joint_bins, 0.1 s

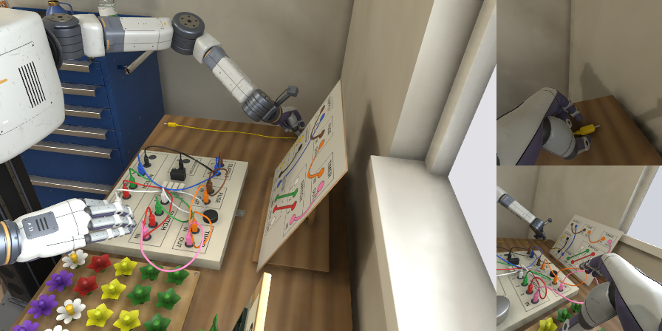R joints 15 65 -7 120 108 -52 -15, 463 -207 187, 4 56 -83, 67 60 44, 96, tips 15 -12 123, 21 106 124, 4 106 125, -13 107 122, -28 104 102. L joints 83 51 -109 77 34 -70 163, 685 494 25, 65 10 -76, 15 -99 0, 14, tips 15 -26 124, 15 -68 125, 6 -43 73, -10 -40 66, -21 -39 60. Torso joints 615. Base. Camera 850 -546 661, -26 76 -60, 94 34 2

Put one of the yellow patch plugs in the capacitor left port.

128 128 128 128 128 128 128 255 128 128 128 128 128 128 128 128 128 128 128 128 128 128 128 127 127 128 126 128 129 128 38 128 128 128 128 128 128 128 128 128 128 128 128 128 128 128 128 128 128 128
